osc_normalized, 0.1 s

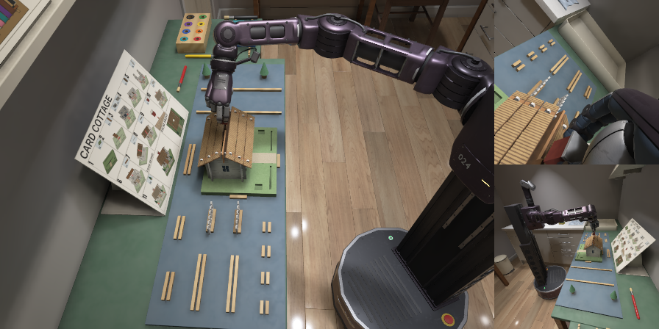R 556 -414 219, 12 -6 -99, 45 89 1, 19, tips 13 22 104, 20 54 106, 6 54 105, -8 34 48, -18 34 43. Base. Camera 709 241 877, -18 -58 -80, -93 36 -5

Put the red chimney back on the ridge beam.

[-0.001, -0.006, -0.021, -0.003, 0.004, 0.009, 0.89, 0.000, 0.000, 0.000, 0.000, 0.000, 0.000, 0.000, 0.000, 0.000, 0.000, 0.000, 0.000, 0.000, 0.000, 0.000, 0.000, 0.000, 0.000]
